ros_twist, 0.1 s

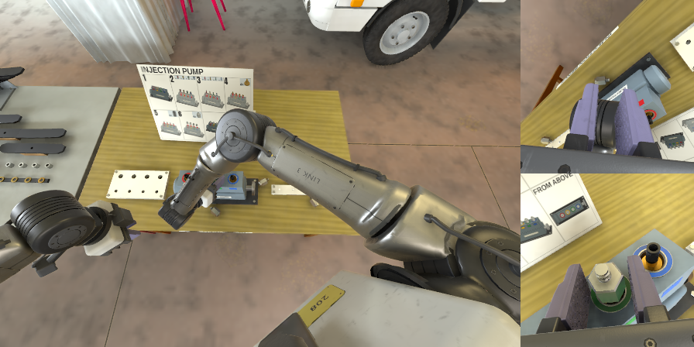R 489 -40 180, 36 -85 -38, -92 -39 0, 38. L 424 204 319, 0 0 -100, 100 -2 0, 20. Base. Camera 207 -33 793, 31 -21 -93, -57 -82 0

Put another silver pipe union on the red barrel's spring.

right_twist: {linear: {x: -0.017, y: 0.036, z: 0.060}, angular: {x: 0.00, y: 0.00, z: 0.00}}
right_gripper: {position: 0.044}
left_twist: {linear: {x: 0.000, y: 0.000, z: 0.000}, angular: {x: 0.00, y: 0.00, z: 0.00}}
left_gripper: {position: 0.020}
cmd_vel: {linear: {x: 0.000, y: 0.000}, angular: {z: 0.00}}
